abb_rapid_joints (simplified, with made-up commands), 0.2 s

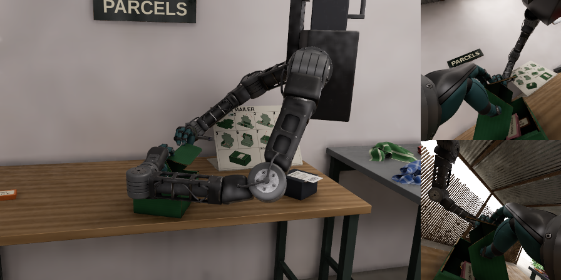R joints 66 34 -105 76 17 55 48, 482 22 173, -8 84 -54, -2 54 84, 64, tips 15 8 124, 25 87 125, 6 86 126, -10 41 66. L joints 8 27 0 80 121 -89 -89, 466 216 172, 7 -84 -54, -7 54 -84, 59, tips 16 -10 125, 25 -87 125, 6 -82 125, -10 -40 61. Torso joints 409. Base. Camera -24 1416 597, 27 -93 -25, -96 -28 3
T_ROB_R: MoveAbsJ [66.4,33.6,-105.3,76.4,16.9,55.3,48.0], v10, fine, tool0;
T_ROB_R: g_MoveTo 63.5;
T_ROB_R: Set_thumb [14.9,7.9,124.2];
T_ROB_R: Set_index [24.6,87.3,125.3];
T_ROB_R: Set_middle [6.2,85.6,125.5];
T_ROB_R: Set_ring [-9.9,40.6,65.8];
T_ROB_L: MoveAbsJ [8.0,27.2,-0.1,80.5,121.1,-88.7,-89.4], v10, fine, tool0;
T_ROB_L: g_MoveTo 59.1;
T_ROB_L: Set_thumb [15.8,-10.5,124.9];
T_ROB_L: Set_index [24.6,-87.3,125.4];
T_ROB_L: Set_middle [6.0,-81.8,125.1];
T_ROB_L: Set_ring [-9.5,-40.1,61.2];
Set_torso [409.4];
Set_base [0.0,0.0,0.0];

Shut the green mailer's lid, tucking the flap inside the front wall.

T_ROB_R: MoveAbsJ [63.2,34.3,-103.6,77.2,14.2,55.2,38.3], v150, fine, tool0;
T_ROB_R: g_MoveTo 61.2;
T_ROB_R: Set_thumb [14.3,8.6,124.3];
T_ROB_R: Set_index [24.0,84.1,125.4];
T_ROB_R: Set_middle [6.2,85.8,125.5];
T_ROB_R: Set_ring [-9.9,40.6,65.9];
T_ROB_L: MoveAbsJ [5.3,25.7,1.2,80.8,119.7,-90.3,-100.3], v150, fine, tool0;
T_ROB_L: g_MoveTo 58.8;
T_ROB_L: Set_thumb [15.2,-10.1,123.9];
T_ROB_L: Set_index [23.5,-83.9,125.1];
T_ROB_L: Set_middle [6.0,-83.0,125.1];
T_ROB_L: Set_ring [-9.5,-40.5,60.7];
Set_base [0.1,-0.1,0.0];
